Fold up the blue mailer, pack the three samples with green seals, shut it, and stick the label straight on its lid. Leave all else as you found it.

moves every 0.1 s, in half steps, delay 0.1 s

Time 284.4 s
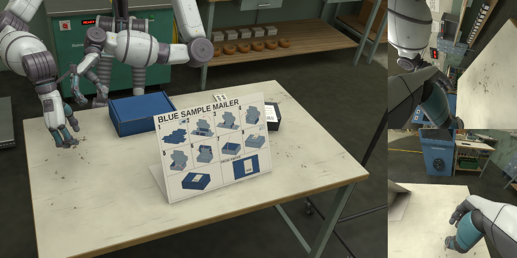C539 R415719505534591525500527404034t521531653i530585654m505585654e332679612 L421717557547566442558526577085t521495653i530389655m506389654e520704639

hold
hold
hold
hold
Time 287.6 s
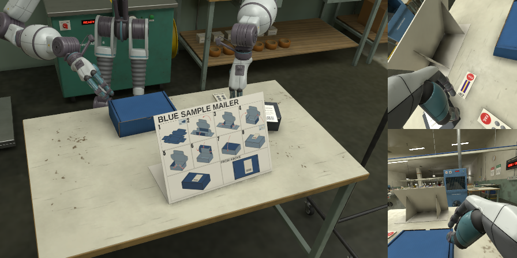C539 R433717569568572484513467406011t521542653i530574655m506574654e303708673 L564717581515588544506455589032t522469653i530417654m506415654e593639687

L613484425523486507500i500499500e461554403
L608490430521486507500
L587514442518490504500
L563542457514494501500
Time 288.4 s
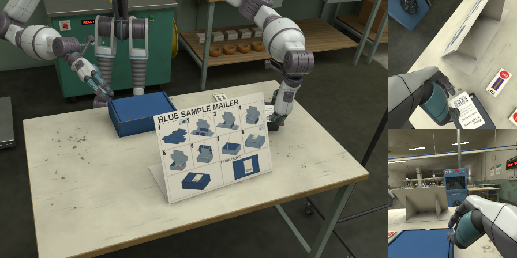C539 R433718569568572484513467406011t521542653i530574655m506574654e303708673 L596719561498577564500436577037t521471653i530414655m506413654e578655656

hold
hold
L498502498
L498502498
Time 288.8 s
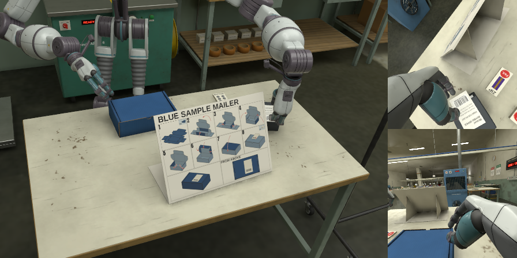C539 R433718569568572484513467406011t521542653i530574655m506574654e303708673 L596719562499577564499436577037t521471653i530414655m506413654e578655657

hold
hold
hold
L493530503
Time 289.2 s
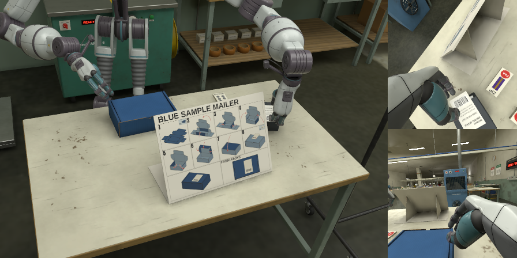C539 R433718569568572484513467406011t521542653i530574655m506574654e303708673 L596720561500577564499436577037t521471653i530414655m506413654e578655656

L488558506
L490572508
L496562507t500498500i500502500m500501500
L499540522i500501500m501500500
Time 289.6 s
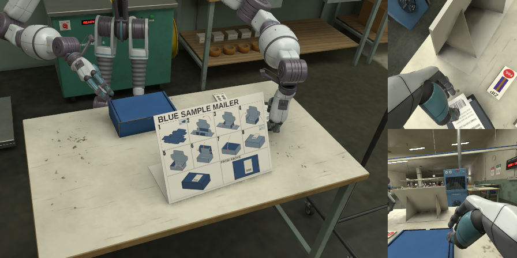C539 R433718569568572484513467406011t521542653i530574655m506574654e303708673 L594731562499577564499436577037t521471653i530414655m506413654e577659657

L500516537t501495499i500503499m500501499
L501494531t500498500i500503500m500503500
L499488514t500496500i500504500m500504500
L498482500
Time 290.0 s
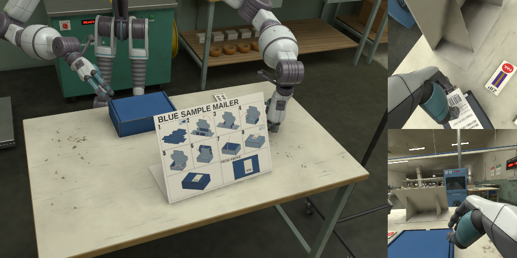C539 R433717570568572484513467406011t521542653i530574655m506574654e303708673 L594734568500577564499436577030t522467653i530417654m506415654e579659663

L499480494t500497500i500504500m500504500
L501486494t500497500i500504500m500504500
L501498496t500497500i500504500m500505500
L499504496t500497500i500505500m500504500
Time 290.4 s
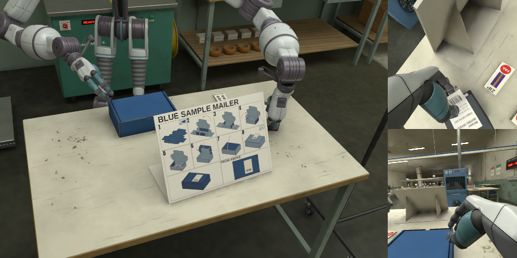C539 R433718569568572484513467406011t521542653i530574655m506574654e303708673 L594730567500577564499436577022t522464653i530422654m506420654e580658663

L499504494t500496500i500505500m500504500
L499504494i500505500m500504500
L499504494t500496500i500505500m500504500
L501504496t500496500i500505500m500504500
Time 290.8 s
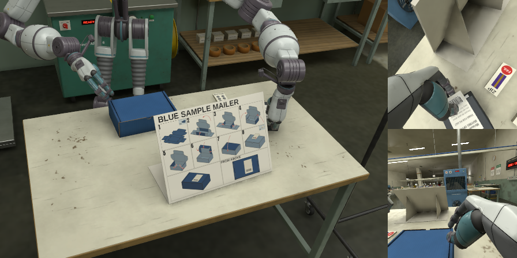C539 R433718569568572484513467406011t521542653i530574655m506574654e303708673 L594731566500577564499436577013t522460653i530427655m506425654e579659661

L500502498i500505500m500504500
Lt499496500i500505500m500504500
L500500498t499496500i500505500m500504500
Lt500496500i500503500m500505500
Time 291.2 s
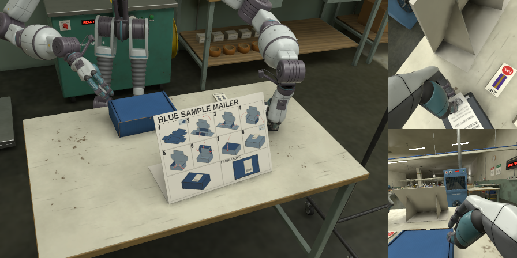C539 R433717569568572484513467406011t521542653i530574655m506574654e303708673 L594732566500577564499436577003t521455653i530433655m506430654e578659661

Lt500498500m500505500
Li500503499m500499500
Lt501495498i500505498m500499499
L500500502t501491497i500507497m500500499
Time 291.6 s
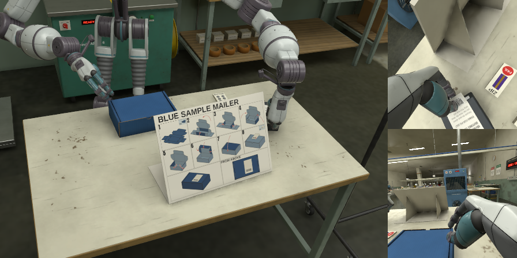C539 R433718569568572484513467406011t521542653i530574655m506574654e303708673 L594732565500577564499436577000t521454654i530435655m506433654e578659660

L499500504t501490497
hold
Li499507498
L500500500
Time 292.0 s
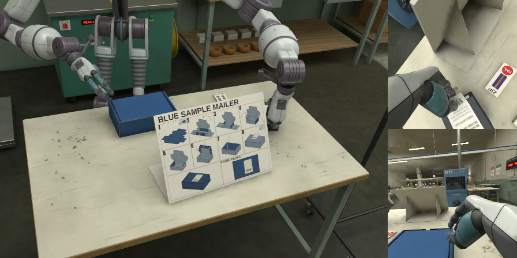C539 R433718569568572484513467406011t521542653i530574655m506574654e303708673 L594732566500577564499436577000t521453653i530435655m506433654e578659661

hold
L500494502
L501480504
L501462506m500501499
